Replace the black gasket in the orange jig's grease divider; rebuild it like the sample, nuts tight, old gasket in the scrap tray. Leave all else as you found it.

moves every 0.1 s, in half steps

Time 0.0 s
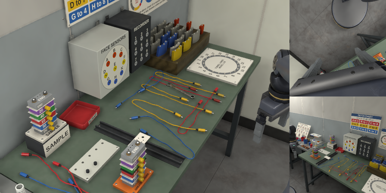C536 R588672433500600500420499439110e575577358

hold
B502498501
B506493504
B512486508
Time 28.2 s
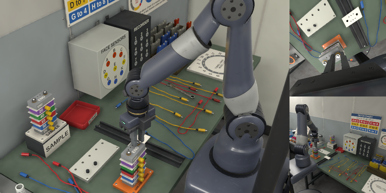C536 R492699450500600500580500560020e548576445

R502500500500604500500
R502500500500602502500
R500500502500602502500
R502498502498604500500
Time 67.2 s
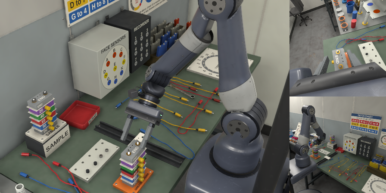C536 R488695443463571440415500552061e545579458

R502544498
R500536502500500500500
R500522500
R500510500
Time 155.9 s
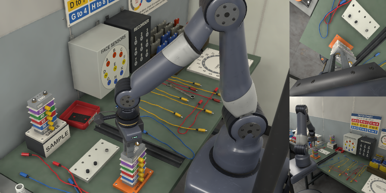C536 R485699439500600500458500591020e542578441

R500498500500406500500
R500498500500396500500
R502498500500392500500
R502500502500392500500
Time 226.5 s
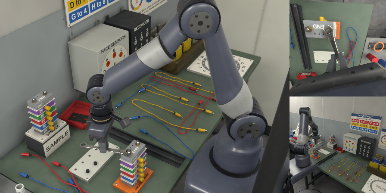C536 R465699443500600500479500402012e529584443

R504498513500516500500
R506500521500528500500
R507498518500522500500
hold
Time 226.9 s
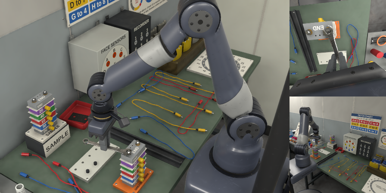C536 R466699445500600500465500406012e529584444

hold
hold
R506498513502516500500
R510498522502530500500
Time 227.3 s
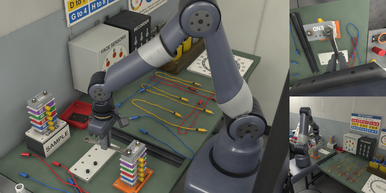C536 R467699447500600500458500409012e529583444

R509498518500524500500
hold
hold
hold
R508498512500516500500
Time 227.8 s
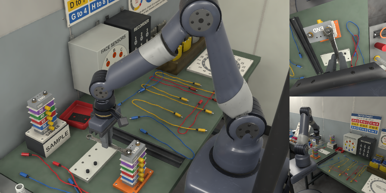C536 R467699448500600500452500412012e530583445

R512498521500530500500
R511498516500524500500
hold
hold
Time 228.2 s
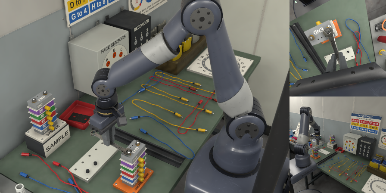C536 R469699450500600499440500420012e531583446

hold
R510498512502518500500
R517498519502530500500
R514500515500524500500
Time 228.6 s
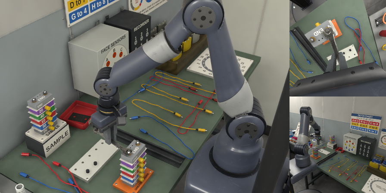C536 R470699452499600499431499428012e532582446

hold
hold
R502500500502494498500
R497500495502484498500
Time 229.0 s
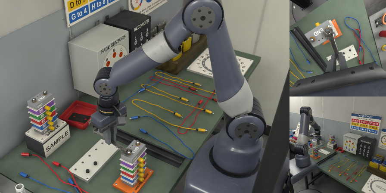C536 R470699452500600499433500426012e532582446

R488498498502486500500
R483498505
R482498509500496500500
R484500509
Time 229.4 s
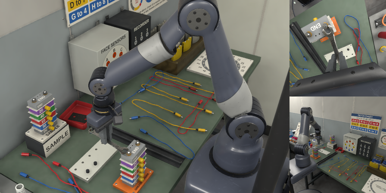C536 R466699453500600500437500422012e529584447

hold
R500498502
hold
hold
R502486500
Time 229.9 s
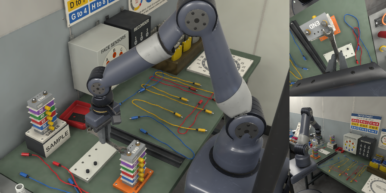C536 R465699453500600500437500422012e528584447

R502472500500498500500
R505468497500478500500
R508474491500454500500
R511484486500438500500
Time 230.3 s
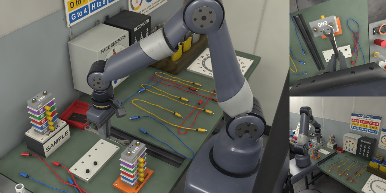C536 R466693452500600500457500410012e532582446

R511496484500430500500
R508510487500438500500
R508522491500456500500
R505528497500478500500
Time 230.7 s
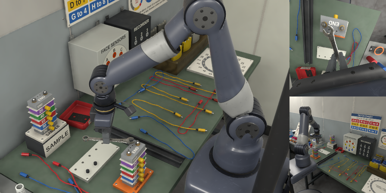C536 R467696449500600500495500400012e532582445

R502526498
R502514500
R502502500500500500500
hold
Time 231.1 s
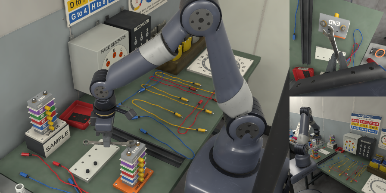C536 R467699449500600500497500400012e530583445

hold
R510500502
R518500501
R518498501
R514498503
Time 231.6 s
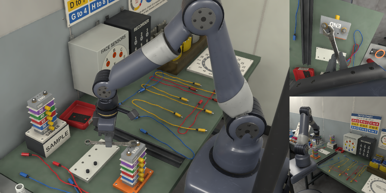C536 R469699449499600500497500400012e532582445

hold
R514500503
R513500505
R513500505
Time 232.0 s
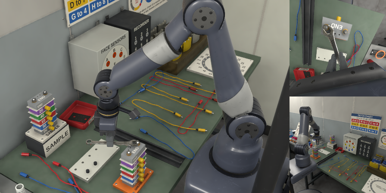C536 R470699450499600500497500400012e532582445

R506498503
R508498501
R512498502
R512498502
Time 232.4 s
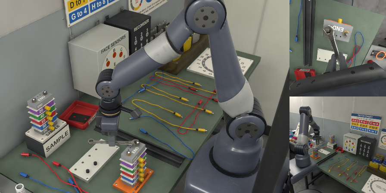C536 R471699450500600500497500400012e533582445

hold
hold
R506500511500516500500
R506500521500532500500
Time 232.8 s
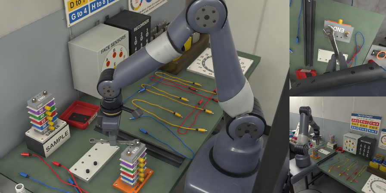C536 R472699451499600500492500400012e534581446

R508500524498538500500
R510500524500538500500
R512498525500538500500
R512498525500538500500
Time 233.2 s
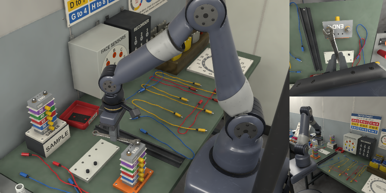C536 R473699456500600500469500405012e534581448

R514498523500538498500
R516498523500538498500
R518498522500538498500
R519498520500538498500
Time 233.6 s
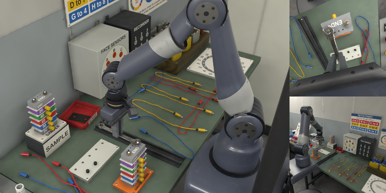C536 R475699461499600500442499419012e535581450

R521498520500538498500
R521498518500540498500
R523498517500540498500
R524498515500538498500
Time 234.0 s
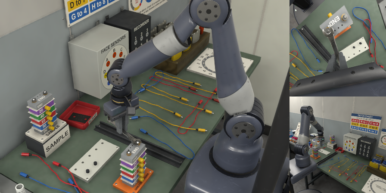C536 R479699465499600500421500438012e538580451

R524498513500538500500
R526498513500540500500
R526500511498538498500
R527500509498538498500
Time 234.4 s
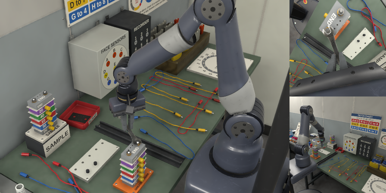C536 R483699468499600500409500459012e540579452

R527498507498538500500
R528498505500540500500
R528498503500540500500
R526500503498536500500
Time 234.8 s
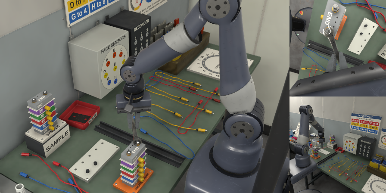C536 R489699470499600501401499488012e544578452

R518500501498524500500
R508498500
hold
hold
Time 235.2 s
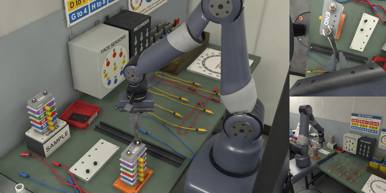C536 R491699470499600500400499498012e545578451

R514498499498520498500
R523498498498532498500
R519498497500524500500
hold
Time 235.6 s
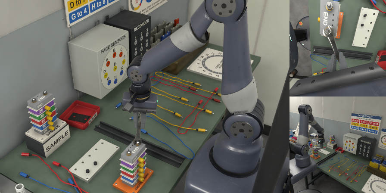C536 R494699470500600501401499513012e547577451

hold
hold
R513500496498518500500
R523500496498532500500
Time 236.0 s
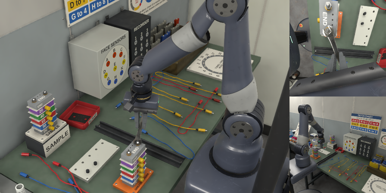C536 R495699470500600500402500521012e548577451

R517500495498526500500
R507498497
hold
hold
R513498494498520500500
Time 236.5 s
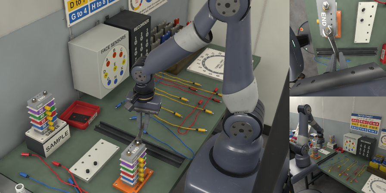C536 R496699470500600500404500527012e549576450

R522498492498532500500
R515498495498524500500
R507498497
hold
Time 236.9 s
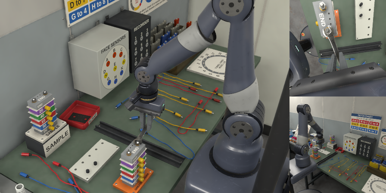C536 R499699469500600500408500540012e551576450

hold
R513498494500520500500
R520498490500534500500
R522498490498530498500
